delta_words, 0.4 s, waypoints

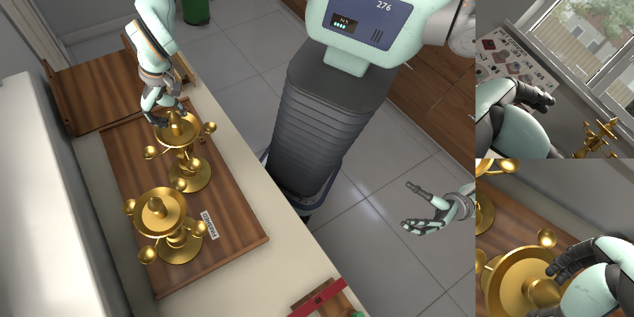R -137 516 396, 46 88 8, -87 47 -16, 39, tips 13 13 105, 20 66 105, 5 65 105. L 395 580 216, -92 -9 37, 37 9 93, 81, tips 13 10 103, 18 -89 104, 3 -89 105. Camera 829, 2 87 49, 100 -2 0

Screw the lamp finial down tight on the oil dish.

R right 2 near 2 ccw 50 open 1t500500500i500500500m500500500 L right 0
